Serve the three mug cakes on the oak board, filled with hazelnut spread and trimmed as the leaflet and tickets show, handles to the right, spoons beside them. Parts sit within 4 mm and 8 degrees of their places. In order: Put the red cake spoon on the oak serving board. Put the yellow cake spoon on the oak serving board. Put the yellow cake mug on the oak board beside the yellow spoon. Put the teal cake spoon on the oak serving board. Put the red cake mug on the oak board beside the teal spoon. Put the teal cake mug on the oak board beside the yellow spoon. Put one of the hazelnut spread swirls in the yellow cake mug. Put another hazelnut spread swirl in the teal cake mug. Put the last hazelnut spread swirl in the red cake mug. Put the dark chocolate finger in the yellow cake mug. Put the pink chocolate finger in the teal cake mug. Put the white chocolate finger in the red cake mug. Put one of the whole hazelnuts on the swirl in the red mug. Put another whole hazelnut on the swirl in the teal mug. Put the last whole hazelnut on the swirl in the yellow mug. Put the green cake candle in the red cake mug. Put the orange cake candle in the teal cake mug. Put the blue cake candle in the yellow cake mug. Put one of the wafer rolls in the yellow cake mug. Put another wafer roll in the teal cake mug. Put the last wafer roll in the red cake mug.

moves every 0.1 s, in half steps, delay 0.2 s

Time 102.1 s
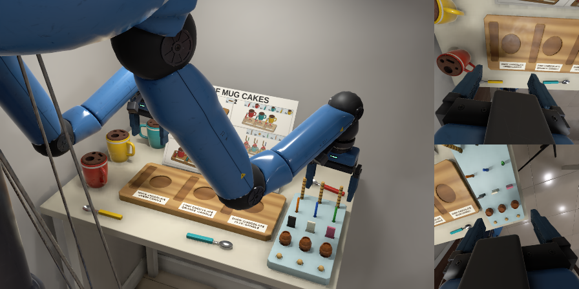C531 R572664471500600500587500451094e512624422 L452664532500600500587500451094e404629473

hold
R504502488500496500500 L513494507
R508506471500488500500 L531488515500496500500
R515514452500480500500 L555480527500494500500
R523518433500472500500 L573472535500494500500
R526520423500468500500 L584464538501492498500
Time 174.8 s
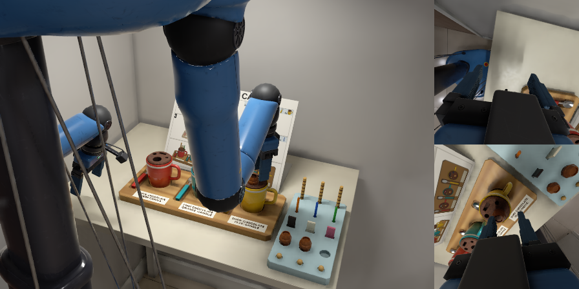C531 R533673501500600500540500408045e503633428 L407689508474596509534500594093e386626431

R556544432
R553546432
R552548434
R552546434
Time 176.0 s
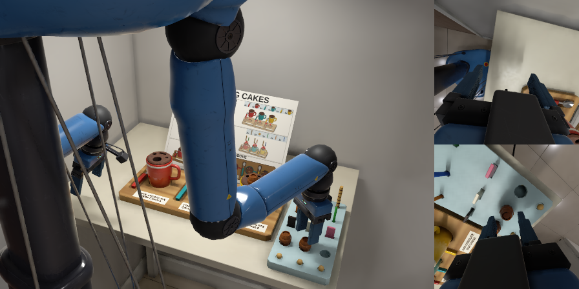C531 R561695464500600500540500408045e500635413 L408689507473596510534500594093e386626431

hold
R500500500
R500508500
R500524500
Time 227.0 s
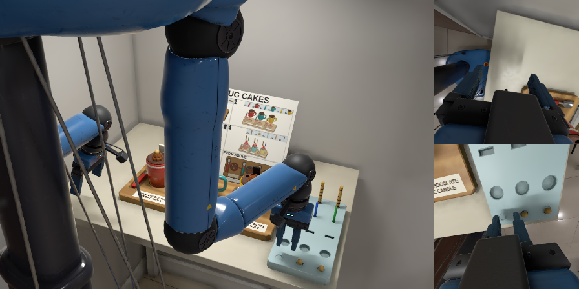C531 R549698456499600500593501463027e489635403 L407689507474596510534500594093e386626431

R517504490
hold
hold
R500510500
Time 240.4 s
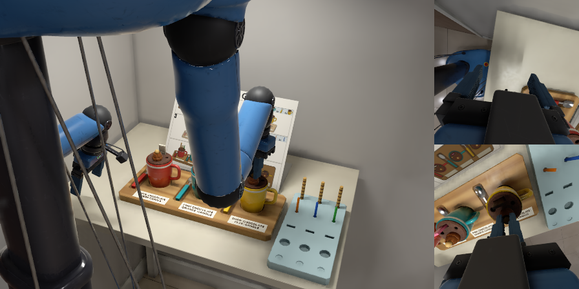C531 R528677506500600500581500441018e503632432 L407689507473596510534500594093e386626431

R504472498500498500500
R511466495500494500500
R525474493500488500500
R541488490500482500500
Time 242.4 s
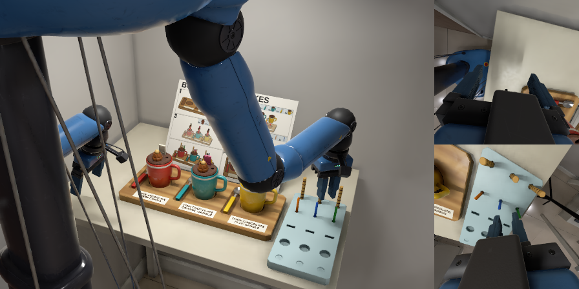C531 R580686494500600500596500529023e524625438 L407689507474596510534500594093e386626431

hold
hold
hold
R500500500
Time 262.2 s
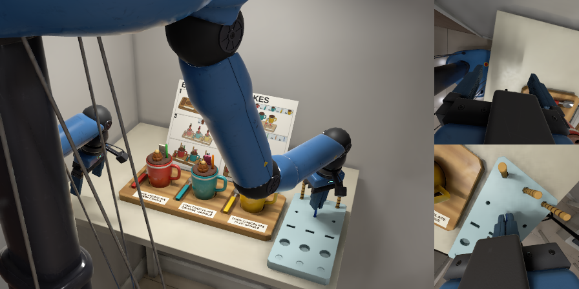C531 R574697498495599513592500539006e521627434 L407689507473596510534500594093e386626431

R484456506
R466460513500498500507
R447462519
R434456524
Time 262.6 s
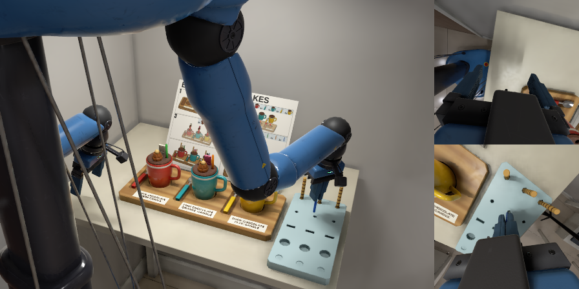C531 R572689498495599513592499539005e519628433 L407689507473596510534500594093e386626431

R427448526
R424444527
R423450526499498502500
R420458522
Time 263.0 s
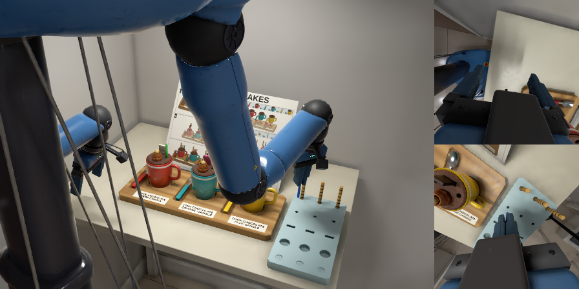C531 R558678503496599513592499540006e513630432 L407689507473596510534500594093e386626431

R423466518
R435482515
R454498509
R477502505
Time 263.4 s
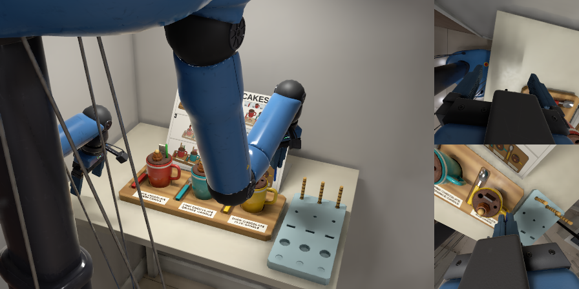C531 R541669508495599513592499540006e508631433 L407689508473596510534500594093e386626431

hold
R500500500
hold
hold
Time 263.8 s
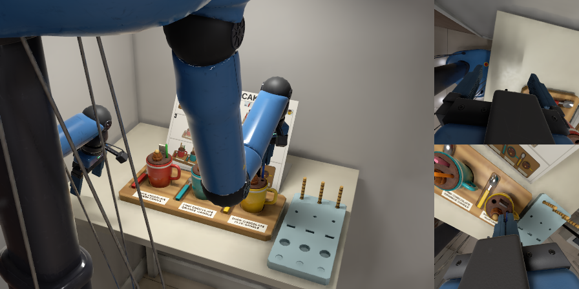C531 R535668510495599513591500540006e506631432 L407689507473596510534500594093e386626431

R500504500
R500510500
R501512498
R501514498
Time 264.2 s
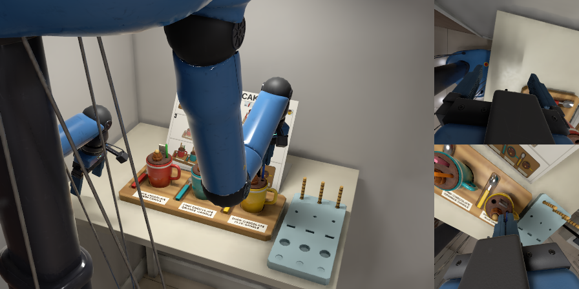C531 R535669510495599513591500540006e506631432 L407689507473596510534500594093e386626431

R500518500
R500522500
R498520499
R498514499
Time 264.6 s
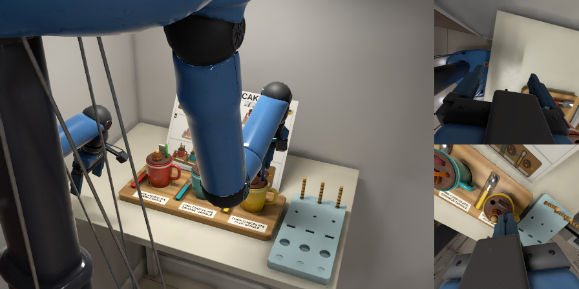C531 R535672510495599513591500540006e505632431 L407689507473596510534500594093e386626431

R500506500
hold
hold
R500500500500500500517
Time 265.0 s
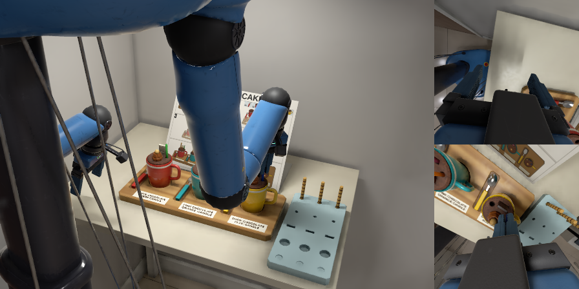C531 R535675510495599513591500540006e505632431 L407689507473596510534500594093e386626431

hold
hold
hold
hold
hold
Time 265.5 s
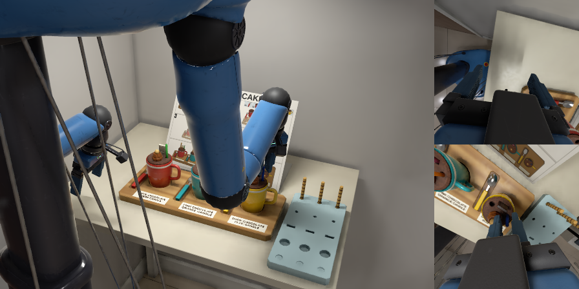C531 R535676510495599513591500540023e505632431 L407689507473596510534500594093e386626431

R500488500
R500466500
R506454499
R513458499500502500500
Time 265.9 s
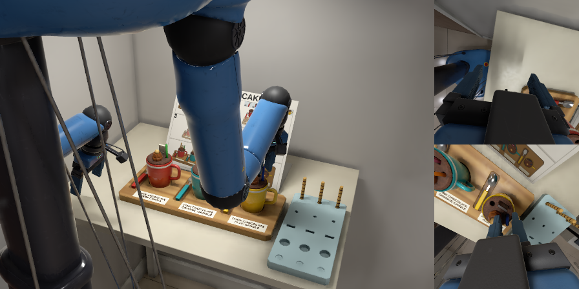C531 R535674509495599513591500540023e505632431 L407689507473596510534500594093e386626431

R530474499500508500500
R554494500500514500500
R576512498500520500500
R590522498502524501500
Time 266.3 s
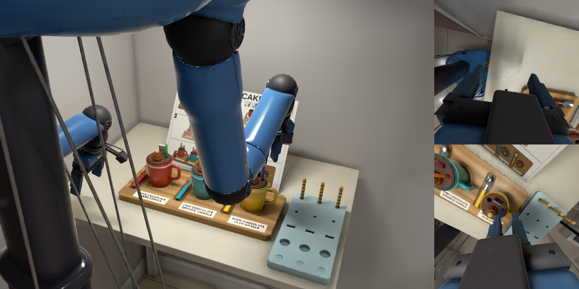C531 R540666509495599513593499537023e507631433 L407689507474596510534500594093e386626431

R597526498502524501500
R600530498500526500500
R597532498501526498500
R597532498501526498500
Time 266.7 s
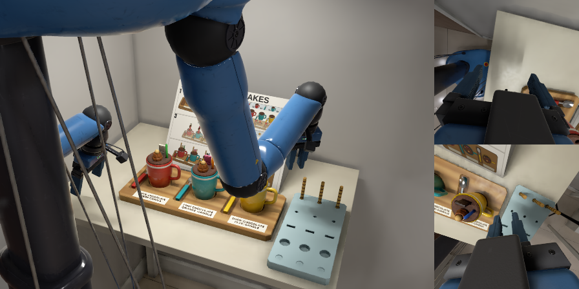C531 R560671509497599514598501520023e514628436 L407689507473596510534500594093e386626431

R597532498498526499500
R597532498498526499500
R584528499500522497500
R563520501500518497500
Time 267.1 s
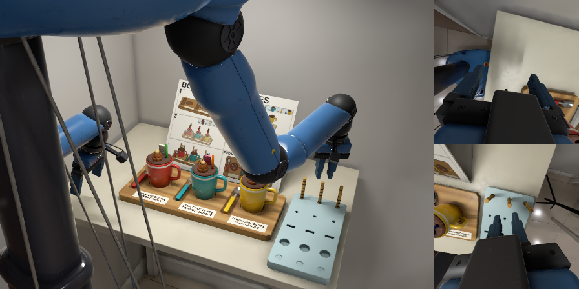C531 R581679509499599514600501500023e525623441 L407689507474596510534500594093e386626431

R537510500501510498500
R514502500501504498500
hold
R499498502
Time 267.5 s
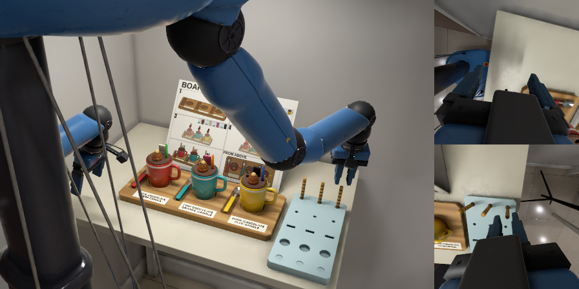C531 R593683508501599514599500489023e534617445 L408689508473596510534500594093e386626431

R500500500500500500500
hold
hold
hold
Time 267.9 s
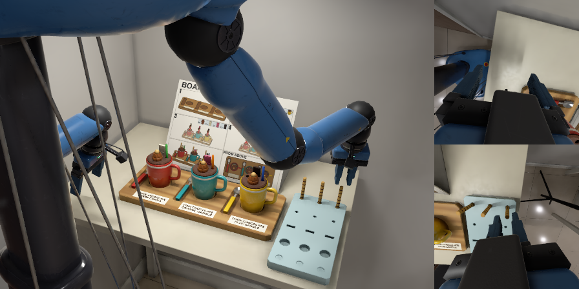C531 R593683509502599514599500489023e535617446 L407689507474596510534500594093e386626431

R500518500
R498536499
R498540499
R500534500
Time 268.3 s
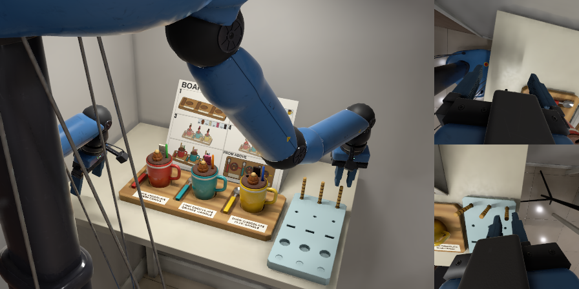C531 R593686509502599514599500489023e535617446 L407689507473596510534500594093e386626431

R500522500
hold
hold
hold
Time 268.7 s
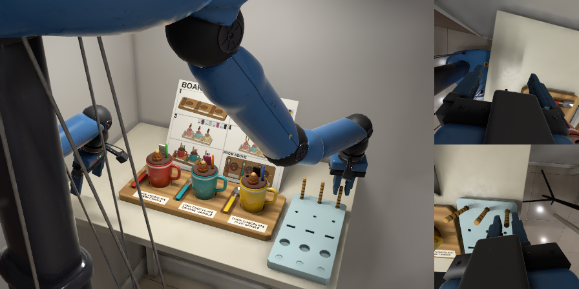C531 R593692509502599514599500489023e536615447 L408689508473596510534500594093e386626431

hold
hold
R500500500500500500486
hold
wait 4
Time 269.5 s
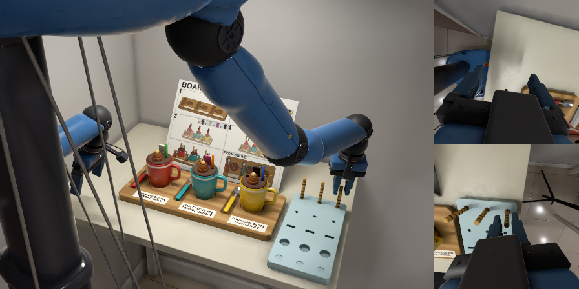C531 R593692509502599514599500489021e536615447 L407689507473596510534500594093e386626431

R500488500
R500472500
R494460498
R482456494
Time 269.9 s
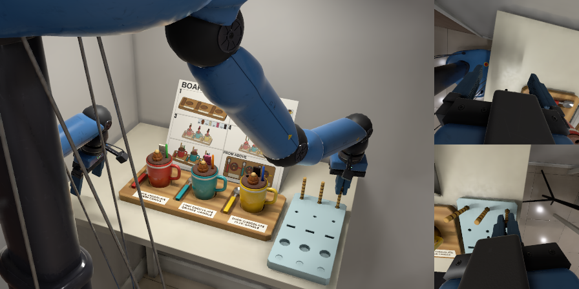C531 R593691509502599514599500489008e536616447 L407689507473596510534500594093e386626431

R460458491
R433462484
R411466480
R402468479
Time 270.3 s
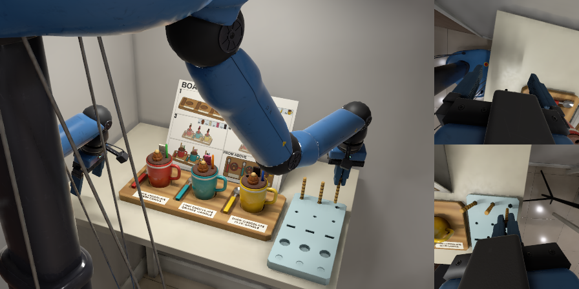C531 R589682508502599514599500488008e531620443 L408689508473596510534500594093e386626431

R399466479
R402464479
R402462479
R400462478
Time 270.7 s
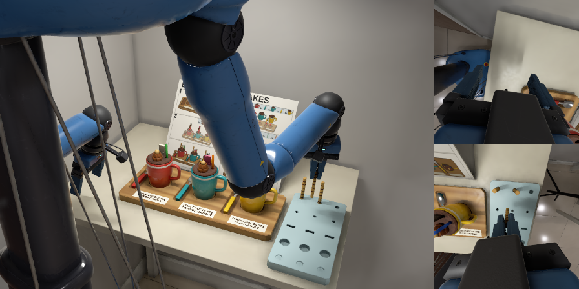C531 R568674503502599514599499488008e517629434 L407689507473596510534500594093e386626431

R399466479
R398470481
R397476490
R397484503
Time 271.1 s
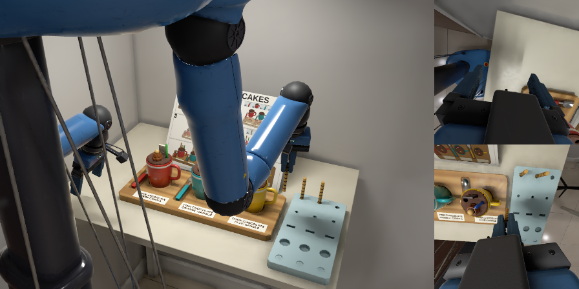C531 R547666498503599514599499488008e506633426 L407689507473596510534500594093e386626431

R411490518
R433494535
R463496552499498502500
R490500562
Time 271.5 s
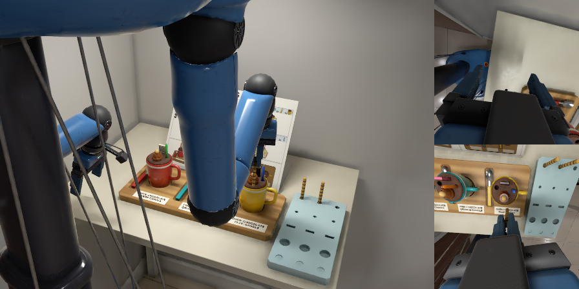C531 R525661498503599514599499488008e499634421 L407689507473596510534500594093e386626431

R512506558
R526510543
R524508525502498501500
R512504511
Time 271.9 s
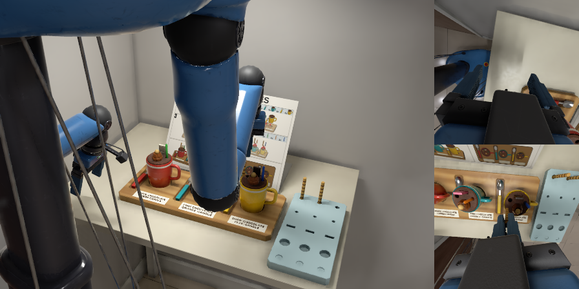C531 R522662511502599513599499489008e501632431 L407689508473596510534500594093e386626431

hold
hold
hold
R500504500
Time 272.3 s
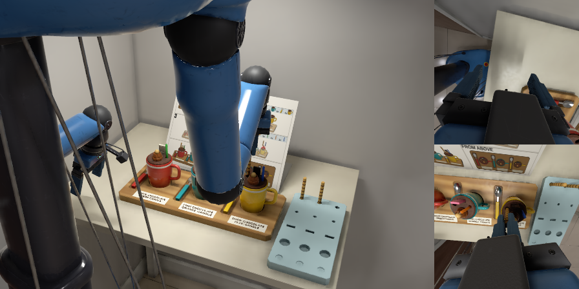C531 R525663514501599514600500490008e503631434 L408689507473596510534500594093e386626431

R500508500
R500510500
R500512500
R498518499
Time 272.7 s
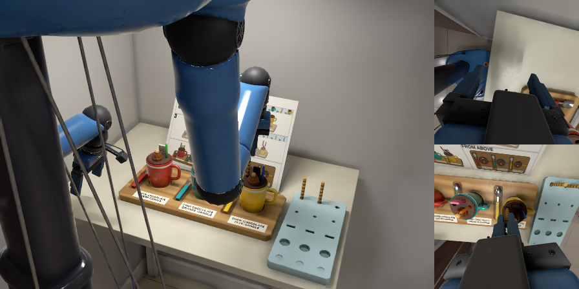C531 R525664514501599514600500490008e502631433 L407689508473596510534500594093e386626431

R498522499
R500524500
R500524500
R500518500
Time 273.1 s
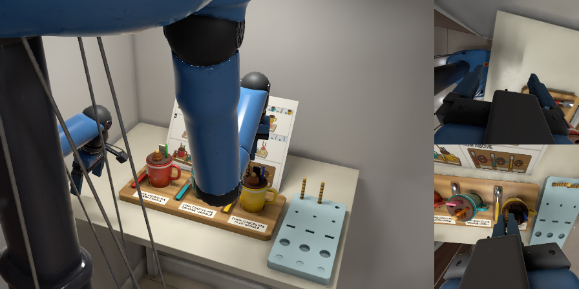C531 R525668514501599514600500490008e502632432 L407689507473596510534500594093e386626431

R500512500
R500506500
hold
hold
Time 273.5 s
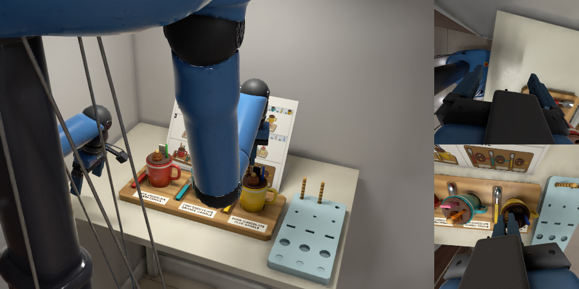C531 R525672514501599514600500490008e502632432 L407689508473596510534500594093e386626431

R500500500500500500515
hold
hold
hold
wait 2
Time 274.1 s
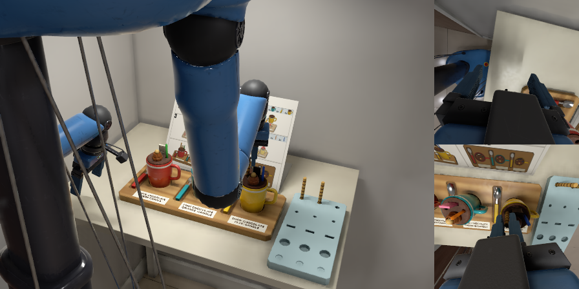C531 R525672514501599514600500490021e502632431 L407689507473596510534500594093e386626431

R500486500
R500466500
R506456499
R513460499
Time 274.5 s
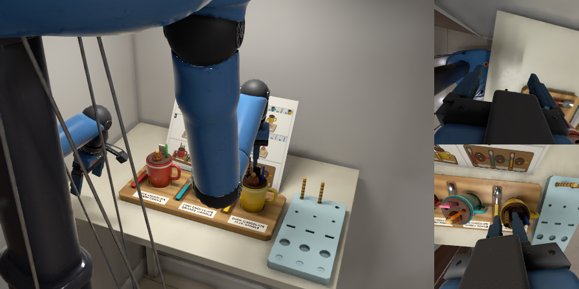C531 R525671514501599514600500490023e502632432 L407689507473596510534500594093e386626431

R530474499
R553494498
R573514498
R586526500500502500500
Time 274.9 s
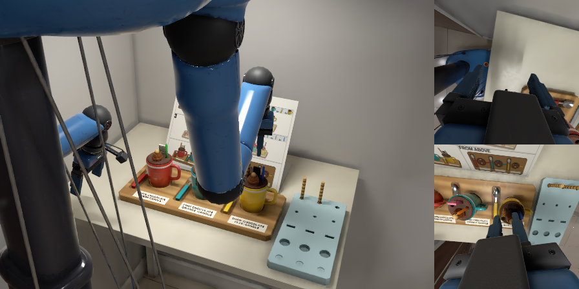C531 R528663514501599514600500490023e504631434 L407689507474596510534500594093e386626431

R593532500
R594538499
R592540499
R592540499
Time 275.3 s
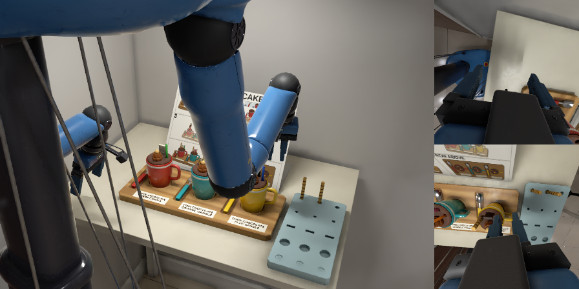C531 R546668514501599514599501489023e510629437 L407689507473596510534500594093e386626431

R593538498501502498500
R593538498
R580532498
R559524500
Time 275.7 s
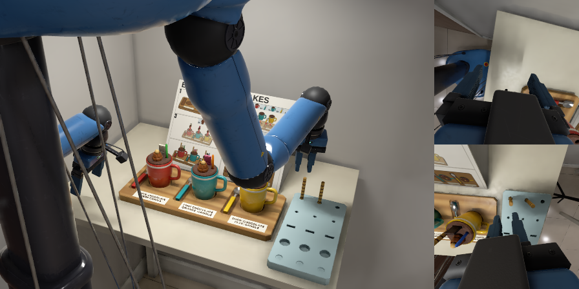C531 R567677514501599514599501489023e519625441 L407689507474596510534500594093e386626431

R534514500
R514504500
hold
hold
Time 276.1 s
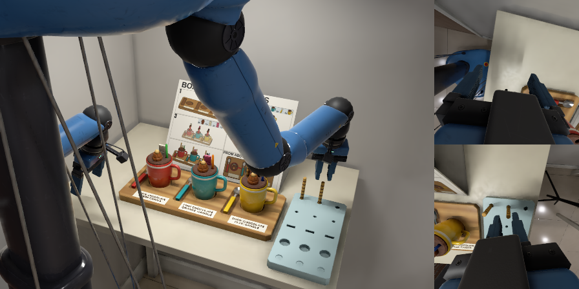C531 R581683514501599514599501489023e527621445 L408689508473596510534500594093e386626431

hold
R499518502
R499538502
R500542500
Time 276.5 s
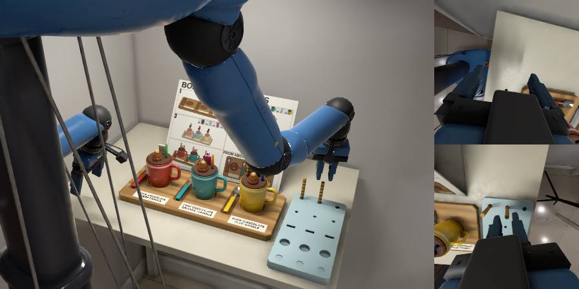C531 R581683514501599514599500488023e527621445 L407689507474596510534500594093e386626431

R500536500
R500520500
hold
hold
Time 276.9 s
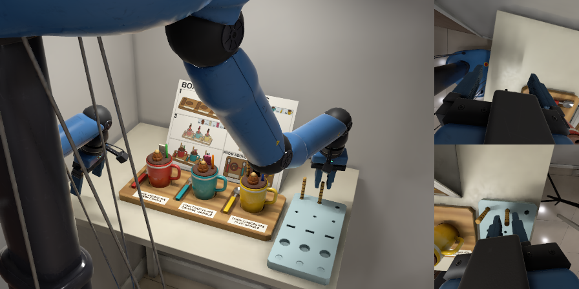C531 R581691514501599514599500488023e528620446 L408689508473596510534500594093e386626431

hold
hold
R500500500500502500486
hold
hold
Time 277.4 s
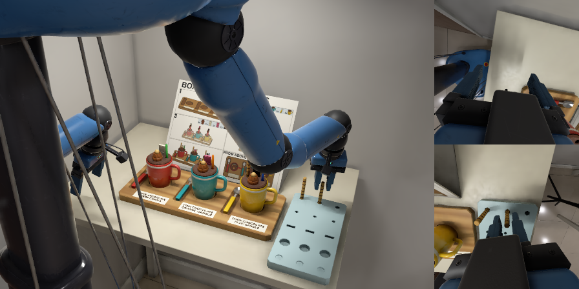C531 R581692514502599514599500488023e528620446 L407689507473596510534500594093e386626431

hold
hold
hold
R500490500
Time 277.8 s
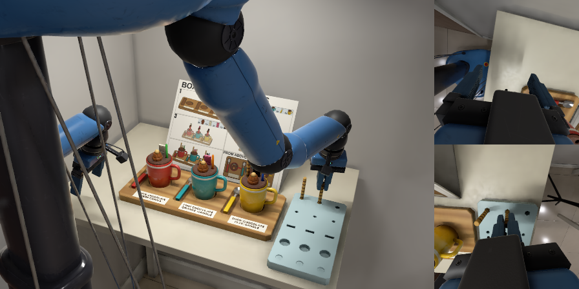C531 R581692514502599514599500488009e528620446 L407689507473596510534500594093e386626431

R500470500
R493458495
R481458492
R460464481
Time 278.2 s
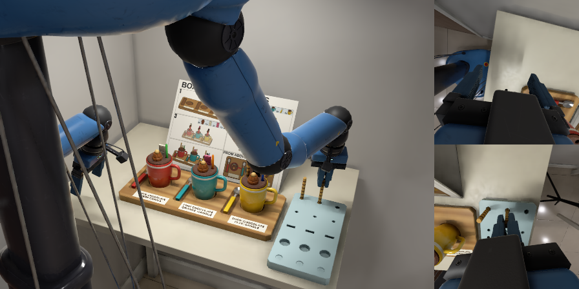C531 R581688514502599514599500488009e528620446 L408689508473596510534500594093e386626431

R434470468
R415476457
R407478451499498502500
R403478450
